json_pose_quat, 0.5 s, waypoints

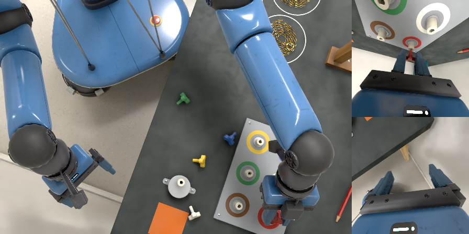R 582 -215 804, 44 8 -89, 36 -93 9, 94. L 809 119 854, 52 -28 -81, 46 89 -1, 26. Camera 606 -24 1608, -10 6 -99, 43 90 1
{"right": {"position": [0.582, -0.215, 0.804], "rotation": [0.003, 0.954, 0.191, 0.231], "gripper": 0.094}, "left": {"position": [0.809, 0.119, 0.854], "rotation": [0.301, 0.223, 0.924, -0.077], "gripper": 0.026}}

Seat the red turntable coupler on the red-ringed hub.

{"right": {"position": [0.582, -0.215, 0.803]}, "left": {"position": [0.811, 0.118, 0.846], "gripper": 0.016}}
